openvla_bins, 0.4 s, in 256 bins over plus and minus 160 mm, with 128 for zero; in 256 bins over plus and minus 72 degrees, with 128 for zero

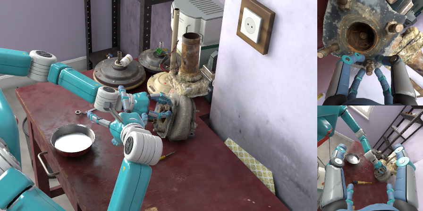R -105 27 1371, -33 -32 89, 93 3 36, 126, tips 0 -73 123, 72 0 123, 0 72 123, -72 0 123. L 23 7 1800, 90 12 41, -23 -66 71, 36, tips 0 24 123, 25 0 123, 0 -25 123, -24 0 123. Camera 1227, 5 -80 -60

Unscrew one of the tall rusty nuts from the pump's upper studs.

128 128 128 128 128 128 255 128 128 128 128 128 128 128 128 128 128 128 128 128 128 128 205 139 163 72 128 128 128 128 128 128 128 128 128 128 128 128
